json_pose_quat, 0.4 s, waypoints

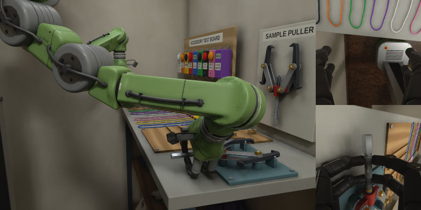R 459 -318 20, 6 74 -67, 5 66 75, 6, tips 19 -11 129, 18 11 130, -18 11 130, -18 -11 129. L 393 355 119, 0 0 -100, 0 -100 0, 126, tips 18 74 147, 18 -74 147, -18 -74 147, -18 74 147. Base. Camera 202 -838 259, 30 94 -18, 95 -31 -1
{"right": {"position": [0.459, -0.318, 0.020], "rotation": [0.018, 0.036, 0.912, 0.409], "gripper": 0.006, "thumb": [0.019, -0.011, 0.129], "index": [0.018, 0.011, 0.130], "middle": [-0.018, 0.011, 0.130], "ring": [-0.018, -0.011, 0.129]}, "left": {"position": [0.393, 0.355, 0.119], "rotation": [0.000, -1.000, 0.000, 0.001], "gripper": 0.126, "thumb": [0.018, 0.074, 0.147], "index": [0.018, -0.074, 0.147], "middle": [-0.018, -0.074, 0.147], "ring": [-0.018, 0.074, 0.147]}, "base": [0.000, 0.000, 0.000]}

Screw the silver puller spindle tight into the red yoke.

{"right": {"position": [0.459, -0.322, 0.019], "rotation": [0.010, 0.037, 0.939, 0.343], "gripper": 0.011, "thumb": [0.019, -0.014, 0.129], "index": [0.018, 0.013, 0.130], "middle": [-0.018, 0.014, 0.130], "ring": [-0.018, -0.012, 0.130]}, "left": {"position": [0.393, 0.354, 0.119]}}
